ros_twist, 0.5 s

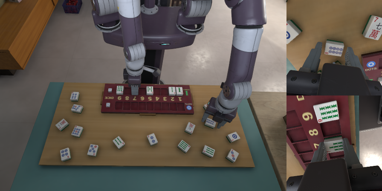R 325 -60 57, -1 0 -100, -100 1 1, 39. L 477 259 48, 0 0 -100, -43 -90 0, 54. Base. Camera 800 -38 710, -56 2 -83, -1 100 3

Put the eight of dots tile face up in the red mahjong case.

right_twist: {linear: {x: 0.000, y: 0.000, z: -0.009}, angular: {x: 0.00, y: 0.01, z: 0.01}}
right_gripper: {position: 0.051}
left_twist: {linear: {x: 0.000, y: 0.001, z: -0.009}, angular: {x: 0.01, y: 0.00, z: 0.01}}
left_gripper: {position: 0.029}
cmd_vel: {linear: {x: 0.000, y: 0.000}, angular: {z: 0.000}}
